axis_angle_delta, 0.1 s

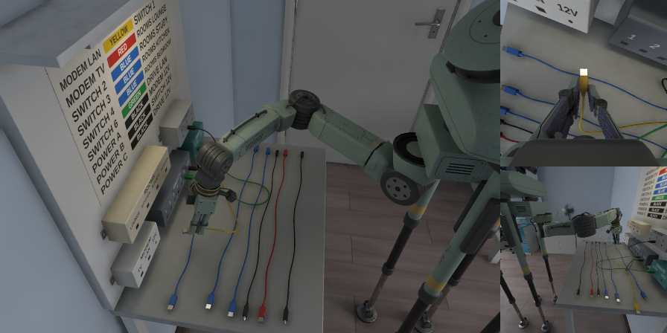R 785 141 88, 26 10 -96, 35 -94 0, 14. Base. Camera 530 758 894, 12 -74 -67, -99 -16 0

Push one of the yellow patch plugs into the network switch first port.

position: 0.7 -2.1 0.2; rotation: -0.05 -0.01 -1.00 9.0; gripper: 0.0
base: 0.0 0.0 0.0
